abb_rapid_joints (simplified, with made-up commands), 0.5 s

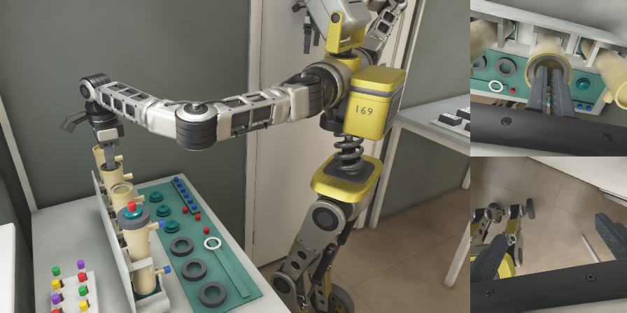R joints 8 120 25 122 -51 101 -148, 275 -318 1226, 3 -7 -100, 13 -99 7, 110. L joints 82 71 -73 70 -96 97 -119, 448 527 1034, 0 0 -100, 89 -45 0, 6. Torso joints 465. Base. Camera -291 1003 1503, 50 -72 -48, -82 -58 1
T_ROB_R: MoveAbsJ [8.3,119.7,25.4,122.2,-50.6,100.5,-147.5], v10, fine, tool0;
T_ROB_R: g_MoveTo 110.0;
T_ROB_L: MoveAbsJ [81.6,71.5,-73.2,70.4,-95.5,97.4,-118.6], v10, fine, tool0;
T_ROB_L: g_MoveTo 6.0;
Set_torso [464.5];
Set_base [0.0,0.0,0.0];

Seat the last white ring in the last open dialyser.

T_ROB_R: MoveAbsJ [8.3,119.6,25.3,122.2,-50.6,100.5,-147.5], v10, fine, tool0;
T_ROB_L: MoveAbsJ [83.5,78.8,-70.4,87.3,-91.9,103.0,-108.7], v150, fine, tool0;
T_ROB_L: g_MoveTo 8.0;
Set_base [-0.1,0.0,0.0];
